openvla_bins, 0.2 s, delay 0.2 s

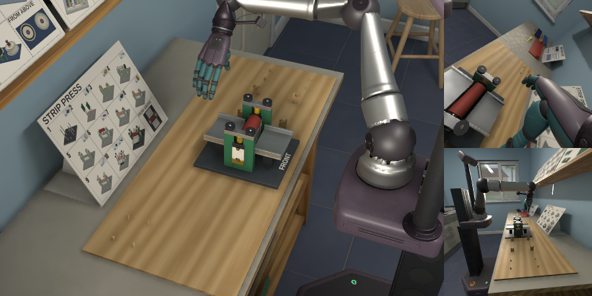R -10 -182 1712, -3 74 67, -34 62 -70, 96, tips 15 -27 114, 21 120 115, 4 121 116, -13 122 112, -28 118 91. Base. Camera 1237, 0 -75 -66

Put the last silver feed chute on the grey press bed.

done
